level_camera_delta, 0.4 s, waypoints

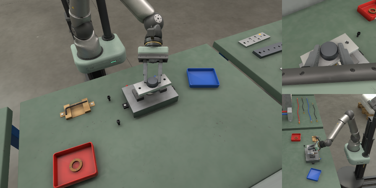R 26 455 440, -5 54 -84, -100 0 6, 40. Camera 1443, -3 77 63, 100 4 0

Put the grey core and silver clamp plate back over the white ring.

R490502520499500500490
